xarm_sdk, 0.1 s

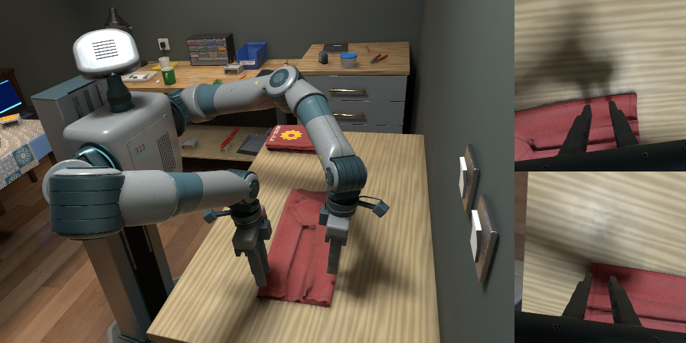R 514 -169 861, 10 2 -99, -18 98 0, 32. L 668 -84 866, -11 -1 -99, 11 -99 0, 33. Base. Camera 846 -793 1572, -39 77 -51, 91 39 -10
right.set_servo_cartesian([514.2, -169.0, 860.7, -179.9, 5.9, -169.6])
right.set_gripper_position(214)
left.set_servo_cartesian([668.1, -84.3, 866.3, -179.9, 6.1, 6.5])
left.set_gripper_position(221)
base.move(0.0, 0.0, 0.0)

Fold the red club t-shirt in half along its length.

right.set_servo_cartesian([514.1, -168.9, 860.7, -179.9, 5.9, -169.6])
left.set_servo_cartesian([667.0, -105.3, 864.2, -180.1, 6.2, 10.0])
base.move(0.0, -0.1, 0.0)
